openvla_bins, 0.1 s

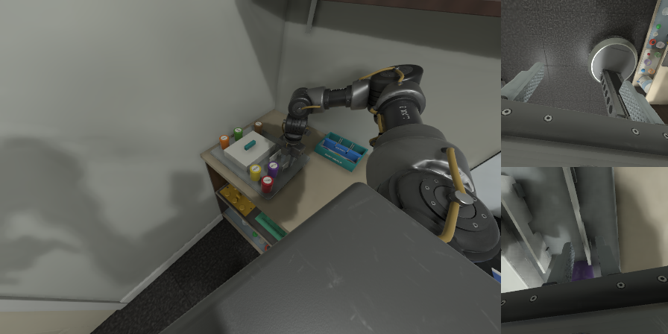R 168 -25 772, 0 65 76, 72 53 -45, 32. L -467 236 146, 0 64 77, 83 -43 36, 110. Base. Head -34 50. Camera 632, 0 -64 -77

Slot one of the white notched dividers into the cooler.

128 131 131 128 128 128 74 128 128 128 128 128 128 255 128 128 128 128 128
